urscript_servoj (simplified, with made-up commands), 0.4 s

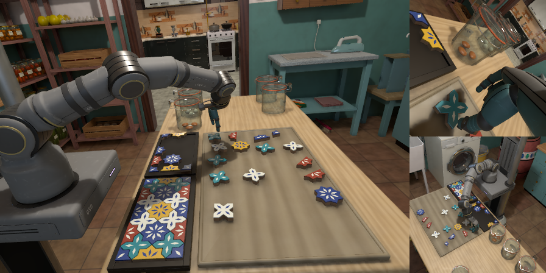R joints -10 65 39 57 3 54 -82, 495 367 845, 4 3 -100, -26 96 2, 35, tips 12 7 105, 13 72 105, 5 36 62. Torso joints 507. Base. Camera 491 -485 1223, -4 90 -44, 100 1 -8
servoj([-0.1812, 1.1282, 0.6776, 0.9931, 0.0540, 0.9350, -1.4261])
rq_move(146)
set_thumb([0.012, 0.007, 0.105])
set_index([0.013, 0.072, 0.105])
set_middle([0.005, 0.036, 0.062])
set_torso([0.507])
set_base([0.000, 0.000, 0.0000])

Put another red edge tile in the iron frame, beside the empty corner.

servoj([-0.2223, 1.1872, 0.5842, 0.8494, 0.0774, 0.8510, -1.1911])
rq_move(145)
set_middle([0.005, 0.036, 0.063])
